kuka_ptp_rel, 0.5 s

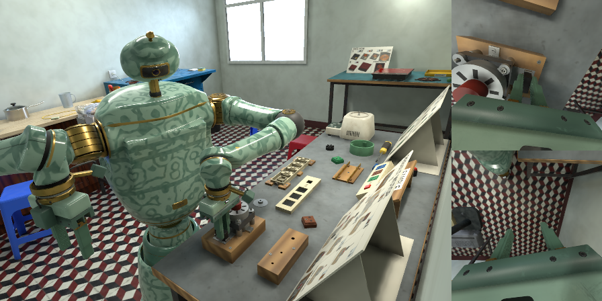R joints 132 71 -103 119 -117 122 -114, 426 -337 209, 0 -1 -100, 87 50 0, 56. L joints 101 14 -95 104 120 -104 -41, 433 2 69, 0 1 -100, 27 -96 -1, 15. Torso joints 232. Base. Camera 981 -324 581, -77 50 -39, 58 81 -8

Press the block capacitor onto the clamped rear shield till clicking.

R: PTP_REL {A1 0.08, A2 0.14, A3 0.04, A4 0.23, A5 -0.02, A6 0.07, A7 0.06}
L: PTP_REL {A1 1.21, A2 -0.03, A3 0.35, A4 0.20, A5 1.44, A6 -0.45, A7 0.34}
L: GRIP(0.4)
